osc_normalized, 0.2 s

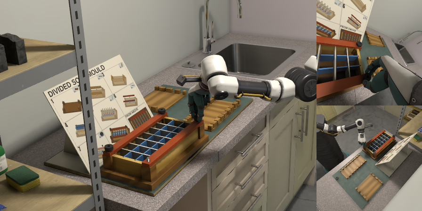R 572 -323 112, 1 0 -100, -3 -100 0, 20, tips 16 27 124, 24 62 125, 6 62 126, -10 41 61, -22 40 55. Base. Camera 1198 1099 815, -30 -87 -39, -94 35 -6

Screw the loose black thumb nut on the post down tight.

[-0.003, 0.003, -0.001, 0.002, 0.002, -0.274, 0.90, 0.001, -0.014, 0.003, 0.004, 0.007, 0.001, 0.001, 0.006, 0.004, 0.000, 0.000, 0.000, 0.000, 0.000, 0.000, 0.000, 0.000, 0.000]
